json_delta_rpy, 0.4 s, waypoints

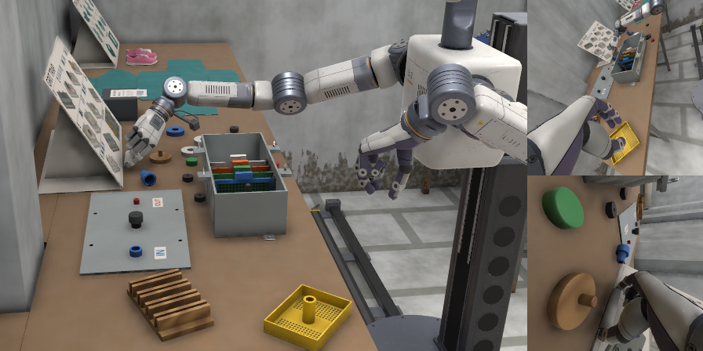R 820 -259 24, 70 -3 -71, 4 100 0, 50, tips 15 2 124, 15 89 126, 6 44 68, -10 40 60, -21 40 55. L 381 480 250, 0 0 -100, -65 76 0, 24, tips 15 -28 124, 24 -66 125, 6 -66 125, -10 -40 66, -21 -39 60. Base. Camera 792 1525 752, -17 -90 -40, -98 18 3

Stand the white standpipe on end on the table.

{"right": {"position": {"x": -32.6, "y": -58.4, "z": 17.7}, "rotation": {"roll": 0.0, "pitch": -0.2, "yaw": 0.6}, "grip": 0.36, "thumb": {"thumb_x": 0.2, "thumb_y": 11.6, "thumb_z": 0.4}, "index": {"index_x": 0.5, "index_y": -10.3, "index_z": 0.5}, "middle": {"middle_x": 0.0, "middle_y": 0.0, "middle_z": -3.5}, "ring": {"ring_x": 0.0, "ring_y": 0.6, "ring_z": -2.7}, "little": {"little_x": -0.3, "little_y": 1.3, "little_z": -2.9}}, "left": {"position": {"x": -0.3, "y": -0.1, "z": 0.1}, "index": {"index_x": -0.4, "index_y": -0.7, "index_z": 0.0}, "middle": {"middle_x": 0.0, "middle_y": 0.1, "middle_z": 0.0}, "ring": {"ring_x": -0.1, "ring_y": -0.2, "ring_z": -0.8}, "little": {"little_x": 0.3, "little_y": 0.1, "little_z": 0.1}}, "base": {"forward": 0.0, "left": 0.1, "turn_left": 0.0}}
